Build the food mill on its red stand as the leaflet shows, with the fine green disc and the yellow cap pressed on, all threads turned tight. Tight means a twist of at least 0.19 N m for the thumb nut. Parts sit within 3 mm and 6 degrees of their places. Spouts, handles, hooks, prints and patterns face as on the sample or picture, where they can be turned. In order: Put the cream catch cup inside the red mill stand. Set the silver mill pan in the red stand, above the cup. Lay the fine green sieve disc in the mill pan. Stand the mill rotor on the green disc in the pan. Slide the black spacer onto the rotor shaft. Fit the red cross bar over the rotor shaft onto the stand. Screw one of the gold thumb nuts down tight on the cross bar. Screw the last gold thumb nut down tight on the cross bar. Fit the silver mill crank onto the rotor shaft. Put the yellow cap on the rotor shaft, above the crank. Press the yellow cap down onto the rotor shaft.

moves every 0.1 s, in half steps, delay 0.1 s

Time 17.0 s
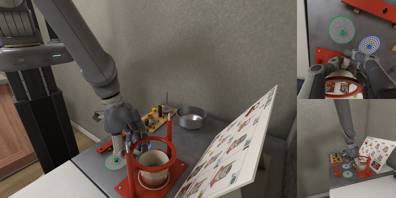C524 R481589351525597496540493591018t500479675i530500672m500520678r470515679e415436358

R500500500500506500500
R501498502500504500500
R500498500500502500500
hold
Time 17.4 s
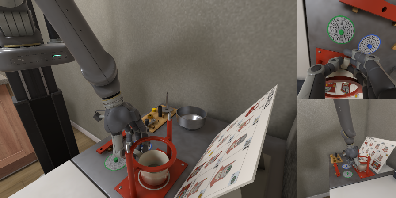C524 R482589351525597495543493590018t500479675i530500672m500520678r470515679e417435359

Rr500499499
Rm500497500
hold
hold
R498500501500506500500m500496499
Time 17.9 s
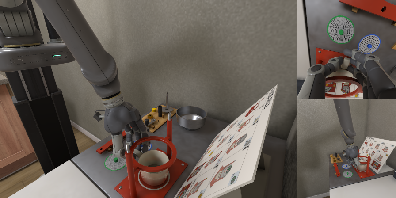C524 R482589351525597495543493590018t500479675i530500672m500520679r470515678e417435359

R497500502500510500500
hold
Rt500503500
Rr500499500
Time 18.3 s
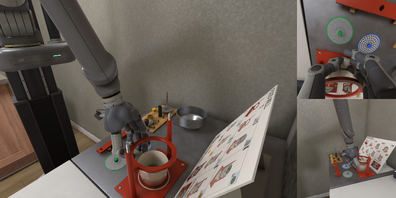C524 R481589351525597494547493588018t500479675i530500672m500520679r470515678e419434362

hold
R500500500500502500500
hold
Rt500502499r500498500
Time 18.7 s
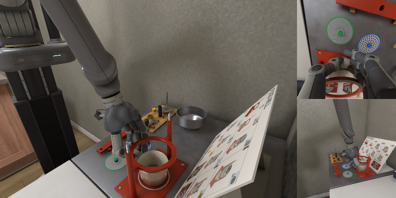C524 R481589351525597494547493588017t500479675i530500672m500520679r470515678e419434362

hold
hold
Rt500494499i500514502m500504498r500509499
Rt500483500i500529505m500512498r500518499
Rt500472499i500528504m500516498r500530498
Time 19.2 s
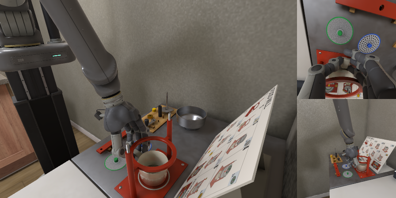C524 R481589351525597494548493588021t500477675i530506673m500521678r470519678e419434362

Rt500480500i500528503m500519500r500520499
Rt500491500m500512501r500510500
Rt500499501i500511501m500506501
hold
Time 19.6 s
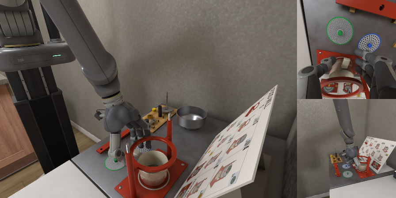C524 R481589351525597494548493588060t500456675i530537677m500540678r470541677e419434362

Ri500503500
R493496504
R481488510i500501500
R470482517
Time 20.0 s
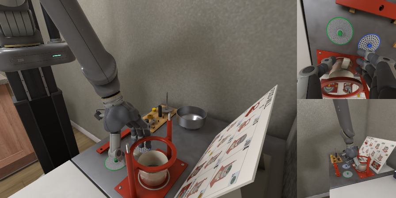C524 R480588352525597494548493588060t500457676i530540678m500541678r470541678e419432364

R468482516
R472484516
R477488513
R484492508
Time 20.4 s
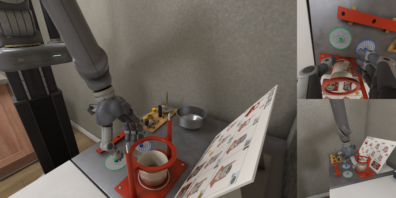C524 R474584355525597494548493588060t500457676i530541678m500541678r470541678e419426370

hold
hold
hold
hold
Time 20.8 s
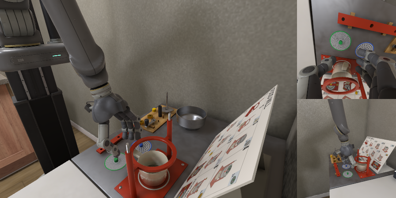C524 R472584356525597494548493588060t500457676i530541678m500541678r470541678e419425370

hold
hold
hold
R515484512501504502500t500492500i500509500m500509500r500508500
R533468524502512503500t500483500i500517500m500517500r500517500
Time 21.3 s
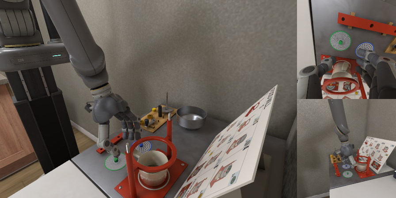C524 R474583357524597494549493587062t500456676i530542678m500542678r470542678e418425370

R555464540502520506500t500476500i500524500m500524500r500524500
R572468555503526508500t500471500i500525500m500526500r500527500
R585474564503532508500t500471500i500526500m500526500r500528500
R589480566504534507500t500477500i500523500m500523500r500517501
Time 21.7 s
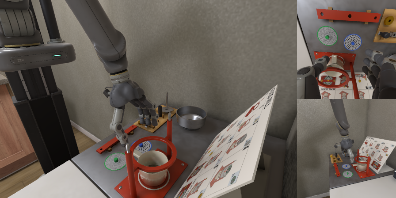C524 R488575367518598492565494576121t500427677i530571679m500572679r470573679e423424375

R589484566505532508500r500512499
R589488566505532508500t500494500r500506500
R589492566504532507500t500496499r500505499
R590494568506532506500
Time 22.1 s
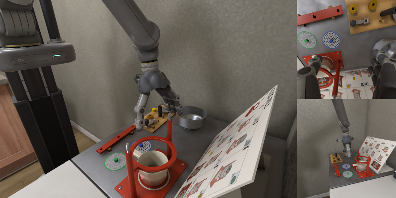C524 R508573382510599492582496557150t500413677i530586678m500587678r470586678e434431384

R591496565508534504500
R589498563508534504500
R586502561508530504500
R579504558508528504500
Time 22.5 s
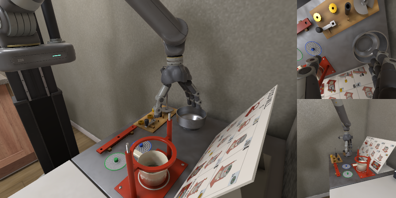C524 R527572397503600496594498534152t500411676i530586678m500587678r470587678e446444393

R568508549507526503500
R555512540504520499500
R540514529504514499500
R527514518502510499500
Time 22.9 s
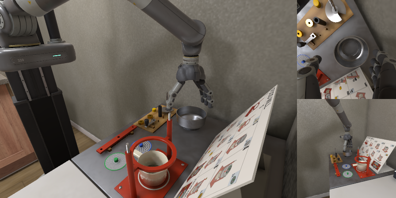C524 R539575406500600500598500518152t500411676i530586678m500587678r470587678e454456400

R513510506
hold
hold
hold
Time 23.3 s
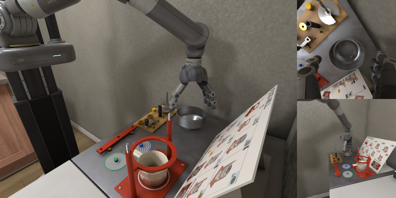C524 R541576407501600500599499516152t500411676i530586678m500587678r470587678e455459402

R500498500
hold
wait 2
R502518499t500503501r500498501
R502538499501500502500t500507502i500497501m500498501r500496501
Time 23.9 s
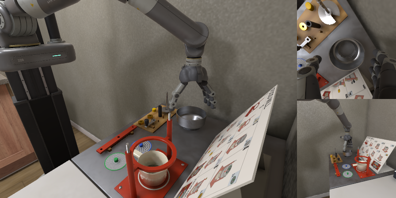C524 R541576407501600500599499516152t500411676i530586678m500587678r470587678e455459402

R502548499t500503501i500499500m500499500r500498501
R500544500t500506502i500497501m500497501r500497501
R498534501t500497499i500500499m500500499r500501499
R500526500t500497499m500500499r500501499
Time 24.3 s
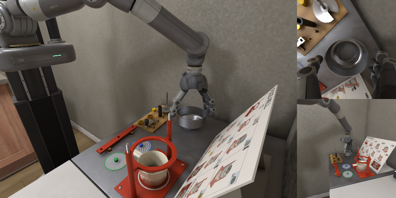C524 R541586407500600500599500516145t500416677i530584679m500585679r470584679e457467402

R500514500
R500504500
hold
hold
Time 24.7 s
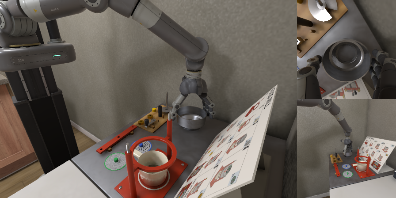C524 R542589407500600500599500516148t500413676i530585678m500585678r470585678e457468402

Rt500508499i500491500m500491500r500491500
Rt500512500i500487500m500488500r500488500
Ri500488500m500488500r500488500
Rt500508500i500495500m500496500r500495500
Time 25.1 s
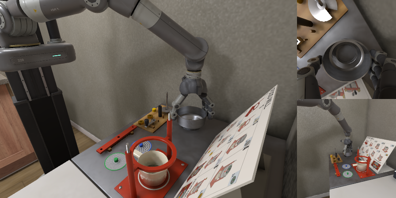C524 R542589407500600500599499516128t500423676i530573678m500575678r470574678e457468402

Rt500503501
Rt500511504i500493502m500491502r500493502
Rt500523504i500486502m500483502r500486502
Rt500528504i500484502m500481503r500485502
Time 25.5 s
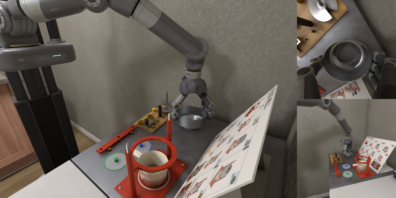C524 R542589407500600500599500516126t500425678i530569679m500575678r470569679e457468402

Rt500530501i500482500m500476501r500483500
Rt500530500
hold
Rt500530501i500484501m500477502r500484501
Rt500526502i500486501m500480502r500487501
Rt500522503i500489501m500483502r500489501
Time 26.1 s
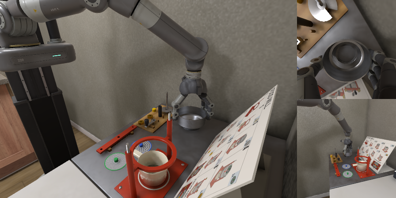C524 R542589407501600500599499516126t500425676i530568678m500574678r470568678e457468402

Rt500518503i500491501m500485502r500491501
Rt500515503i500492501m500487502r500493501
R500488500t500513503i500493501r500494501
R499470498t500513502i500494500
R495442492t500513502
R488414482t500514502
R480398470
